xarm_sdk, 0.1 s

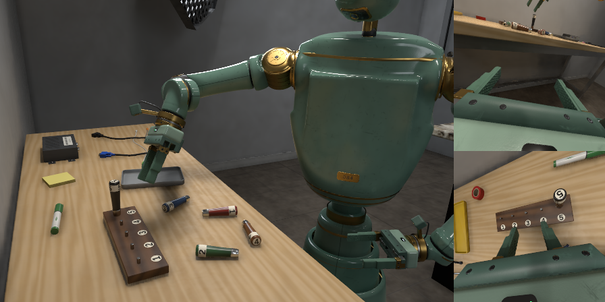R 524 -414 994, 55 -13 -83, -56 -79 -25, 46. L 298 58 796, 38 -92 -7, -92 -38 -3, 110. Camera 1162 51 1314, -88 -37 -31, -39 92 2
right.set_servo_cartesian([523.9, -413.7, 994.2, -163.2, -30.4, -44.3])
right.set_gripper_position(356)
left.set_servo_cartesian([297.9, 57.7, 795.7, -156.2, -85.4, -91.4])
left.set_gripper_position(850)

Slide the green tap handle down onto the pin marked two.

right.set_servo_cartesian([531.8, -390.1, 994.1, -162.4, -21.1, -47.1])
left.set_servo_cartesian([297.8, 57.9, 795.7, -156.1, -85.5, -91.5])
